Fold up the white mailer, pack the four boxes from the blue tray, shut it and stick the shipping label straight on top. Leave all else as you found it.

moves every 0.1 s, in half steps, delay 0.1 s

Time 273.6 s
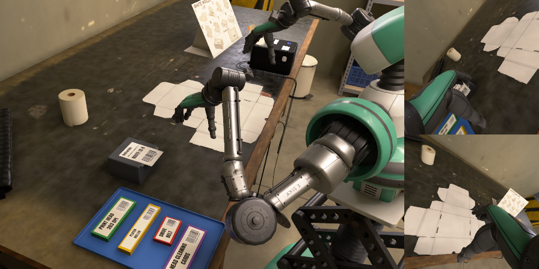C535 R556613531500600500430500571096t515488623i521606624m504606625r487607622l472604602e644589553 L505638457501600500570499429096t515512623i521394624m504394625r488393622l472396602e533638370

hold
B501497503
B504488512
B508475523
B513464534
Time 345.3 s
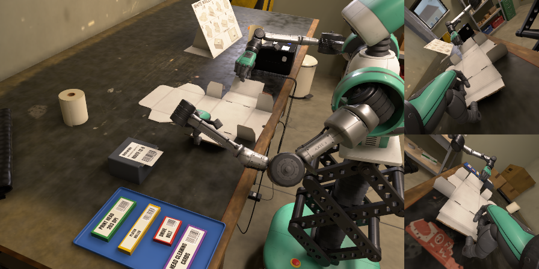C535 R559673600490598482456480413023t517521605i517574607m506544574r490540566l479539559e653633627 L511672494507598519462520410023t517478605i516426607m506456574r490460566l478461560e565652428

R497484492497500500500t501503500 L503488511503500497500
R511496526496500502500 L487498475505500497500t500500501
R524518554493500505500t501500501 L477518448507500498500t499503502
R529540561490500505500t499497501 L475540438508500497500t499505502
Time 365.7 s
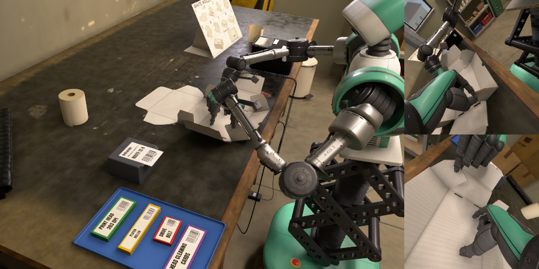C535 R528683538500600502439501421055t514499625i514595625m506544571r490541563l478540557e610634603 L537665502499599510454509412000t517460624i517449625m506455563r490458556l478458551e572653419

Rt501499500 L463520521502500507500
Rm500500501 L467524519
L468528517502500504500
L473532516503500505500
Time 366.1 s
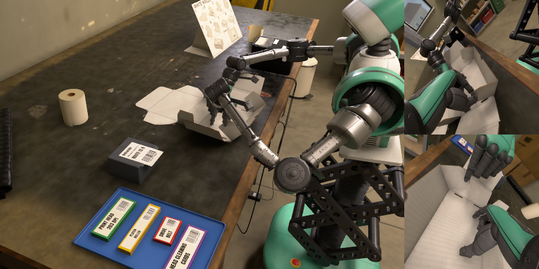C535 R528683538500600502439501421055t514499625i514595625m506544573r490540564l479540558e610634603 L531667507496599512454509412000t516460624i517449625m506455563r490458556l478458551e569653424

Rr500500501 L477534514503500505500
L479534511502500504500
L484534509
Rl500499501 L489530506
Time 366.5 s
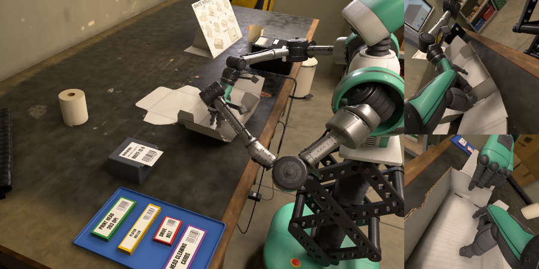C535 R528683538500600502439501421055t514499625i514595625m506544573r490540565l479540558e610634603 L526671509492599514454509412000t515460624i517449625m506455563r490458556l478458551e568655426

L493526505500500500500
L496520502t505474488i505524487r500499499
hold
hold
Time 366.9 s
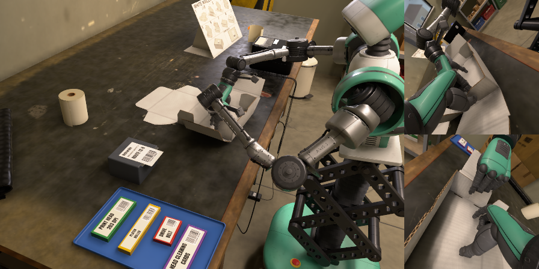C535 R528683538500600502439501421055t514499625i514595625m506544573r490540565l479539559e610634603 L524673510492599514454509412000t515460624i517449625m506455563r490457556l478458551e568655428

Lt504480492i504519492
Rt501499500i501501501m500500501 L500510500t501493498i501507498
Rt501497500i501502501 L500506500t500501500i500499500
Rt501496500i501503500m500500501r500500501 L500500500t500501500
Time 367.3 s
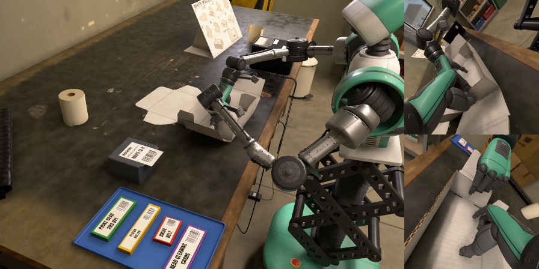C535 R528683538500600501439501421055t514499625i514595625m506544573r490540565l479539559e610634603 L524673510492599514454509412000t515460624i516448625m506455563r490457556l478458551e568655428

Ri501504499 L499486499t500502500i500499499
R501518501t501495499i501505499 L497468500t500502500i500498500
R501498501t501495499i501505499 L496440499t500506500i499493500m500500502r500501502l500501501
R506474500i501504499 L490420499t500510500i498488500m500499504r500503503
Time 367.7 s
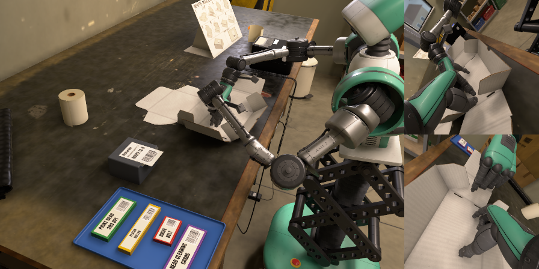C535 R528683538500600502439502421059t515497625i514598625m506544574r490540566l479539559e610634603 L525668510492599514454509412000t515463624i517446625m507455563r490457556l478458551e567654428

R518460492t500498500 L469424507i499490500m500500505r500501505l501502505
R533464484t500501500i500500501e508480515 L447444520i499493500m500501507r500501503l501501503
R545482479i500498501e511486518 L424470534i500497501r500500506l501501506
R548494476 L411492544m500500502
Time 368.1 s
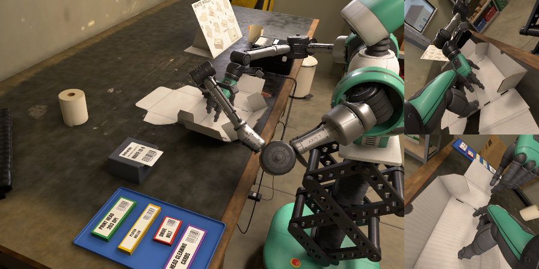C535 R533676536501600502439502421063t515494624i515601625m506544574r490540566l479539559e611631605 L516654513492599514454509412013t515472624i515434625m507456570r490459560l478460555e560647434

R532502483i500498500 L404504545m500500502r500500504l500501504
L408506544r500500502
L430524534
L455540521m499500502r500500501
